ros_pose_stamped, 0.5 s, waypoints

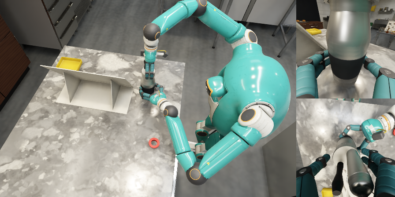R 497 -10 1133, 1 1 -100, -13 99 1, 78, tips 0 -48 145, 12 47 147, -12 47 147. L 500 0 998, 60 -76 -25, -79 -61 -1, 70, tips 0 46 145, 12 -41 147, -12 -41 146. Base. Camera 409 697 1912, 7 -56 -82, -99 -16 2
right_pose: {position: {x: 0.4973, y: -0.0100, z: 1.1332}, orientation: {x: -0.063, y: 0.998, z: 0.004, w: 0.007}}
right_gripper: {position: 0.0777}
right_thumb: {thumb_x: 0.0000, thumb_y: -0.0479, thumb_z: 0.1452}
right_index: {index_x: 0.0115, index_y: 0.0467, index_z: 0.1465}
right_middle: {middle_x: -0.0115, middle_y: 0.0471, middle_z: 0.1465}
left_pose: {position: {x: 0.4995, y: 0.0002, z: 0.9985}, orientation: {x: 0.710, y: -0.349, z: 0.551, w: 0.266}}
left_gripper: {position: 0.0699}
left_thumb: {thumb_x: 0.0000, thumb_y: 0.0461, thumb_z: 0.1453}
left_index: {index_x: 0.0115, index_y: -0.0410, index_z: 0.1466}
left_middle: {middle_x: -0.0115, middle_y: -0.0408, middle_z: 0.1464}
base: {forward: 0.0000, left: 0.0000, turn_left: 0.000}

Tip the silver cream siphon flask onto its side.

right_pose: {position: {x: 0.4971, y: -0.0100, z: 1.1331}, orientation: {x: 0.041, y: 0.999, z: 0.003, w: 0.005}}
right_gripper: {position: 0.0763}
right_thumb: {thumb_x: 0.0000, thumb_y: -0.0463, thumb_z: 0.1452}
right_index: {index_x: 0.0115, index_y: 0.0446, index_z: 0.1465}
right_middle: {middle_x: -0.0115, middle_y: 0.0449, middle_z: 0.1465}
left_pose: {position: {x: 0.4994, y: 0.0005, z: 0.9987}, orientation: {x: 0.710, y: -0.349, z: 0.551, w: 0.266}}
left_gripper: {position: 0.0551}
left_thumb: {thumb_x: 0.0000, thumb_y: 0.0090, thumb_z: 0.1365}
left_index: {index_x: 0.0115, index_y: -0.0109, index_z: 0.1405}
left_middle: {middle_x: -0.0115, middle_y: -0.0107, middle_z: 0.1403}
base: {forward: -0.0002, left: 0.0001, turn_left: 0.000}
